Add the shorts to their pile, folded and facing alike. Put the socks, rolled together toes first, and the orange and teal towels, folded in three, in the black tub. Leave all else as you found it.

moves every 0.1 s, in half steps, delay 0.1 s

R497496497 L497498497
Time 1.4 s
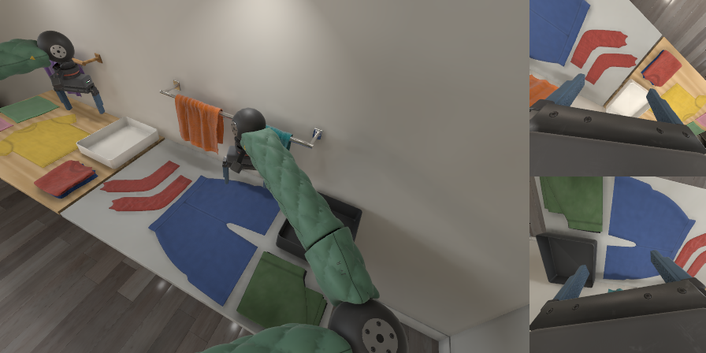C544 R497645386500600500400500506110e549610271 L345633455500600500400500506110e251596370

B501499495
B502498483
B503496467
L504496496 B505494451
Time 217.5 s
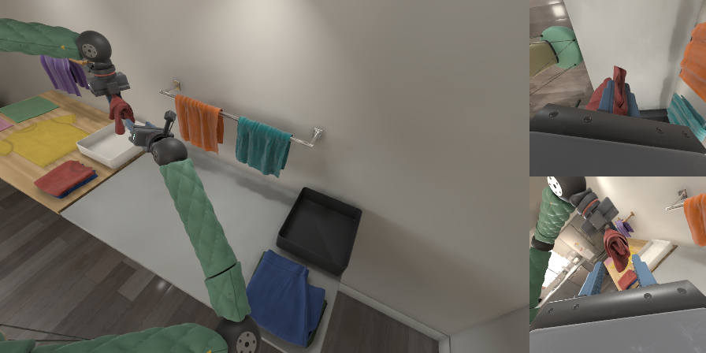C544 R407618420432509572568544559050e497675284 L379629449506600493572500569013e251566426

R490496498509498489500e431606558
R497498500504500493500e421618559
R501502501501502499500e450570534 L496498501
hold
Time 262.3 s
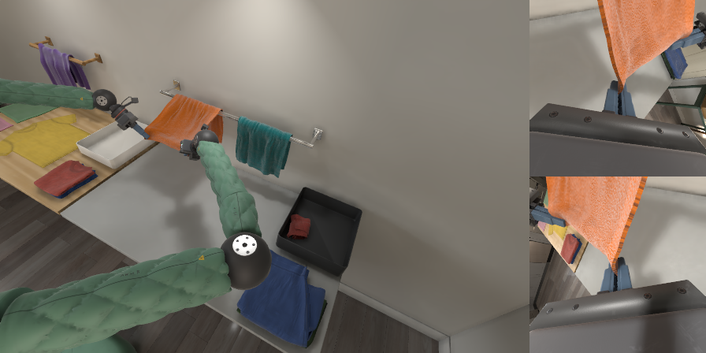C544 R430677456447571547585543531003e498626310 L382677480569571485525457413003e224621449

R477458447481500510500 L471458450481500510500e494482497
R476464446483500508500 L470464448483500508500
R474466444486500508500 L470468446486500508500
R473466443487500507500e503488489 L469466444487500507500
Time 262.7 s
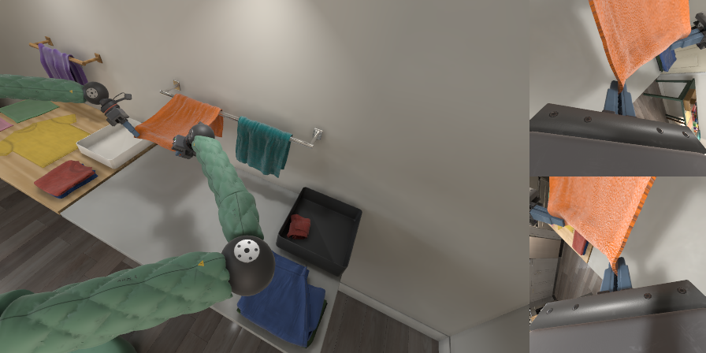C544 R425669445443573538582552525003e500622306 L376669470564573476528449419003e220616447

R473470440489500505500e503484486 L466470441489500505500
R471470439489500505500 L464472443489500505500
R471472439489500505500 L466472441487500507500
R472472436487500507500 L466472441487500507500
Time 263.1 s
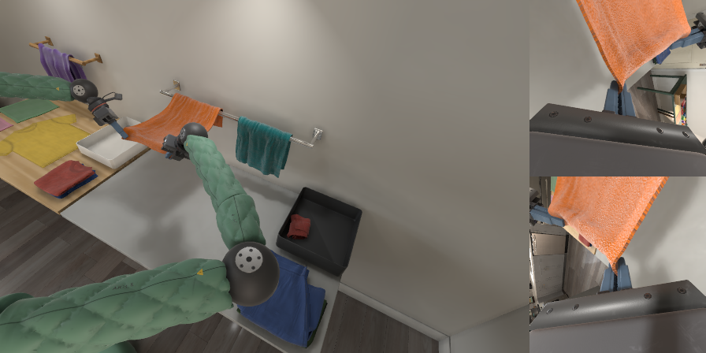C544 R419664433440573532580557521003e501618300 L370663458561573470530443423003e214613445

R472476436487500507500 L466476439489500505500e485490493
R472476436489500505500 L464478437489500505500
R470478434489500505500 L463478436489500505500
R469480430489500505500 L462482434487500507500
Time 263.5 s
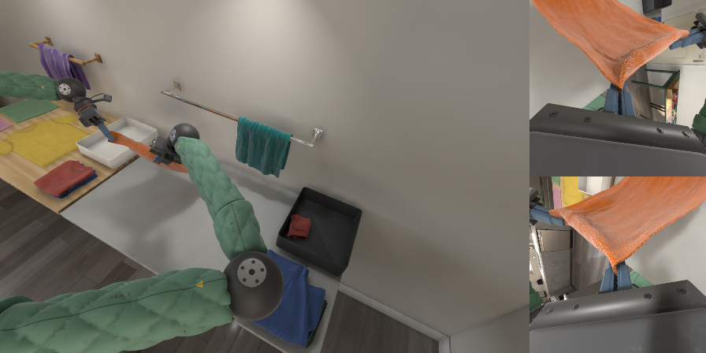C544 R412659420437573526577561516003e503616293 L363659445558573464533438428003e208611442

R467482431487500507500 L462482434487500507500
R469484433487500507500e503496480 L463484436489500508500
R472488436489502505500 L466488439490500507500
R476490446491502505500 L470492448491500505500
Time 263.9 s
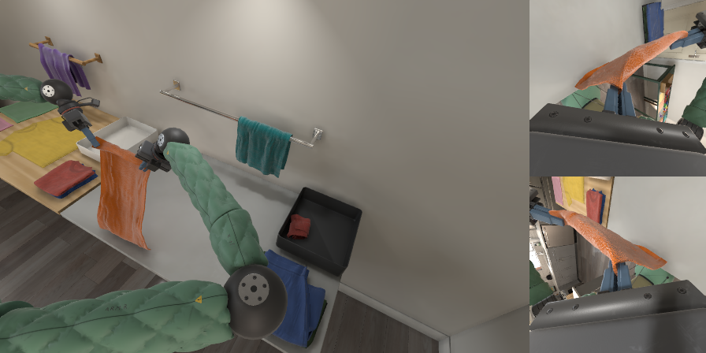C544 R406656407434572519575566510003e504615286 L357656432555572458535434434003e201610439

R480496456493500504500 L475496457493500504500e486500494
R486496469 L482496470494500503500
R495498483497500500500
L494498497
